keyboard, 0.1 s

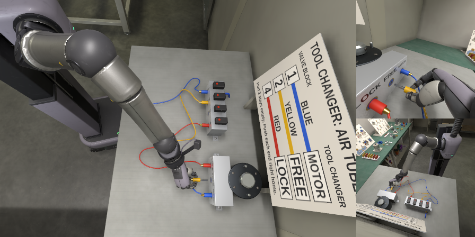R 95 656 19, 59 81 -4, -7 0 -100, 1, tips 13 29 104, 13 50 105, 6 37 55, -8 30 54. Base. Camera 705, 5 93 35, 100 -5 0

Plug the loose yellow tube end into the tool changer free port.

> d4 x1
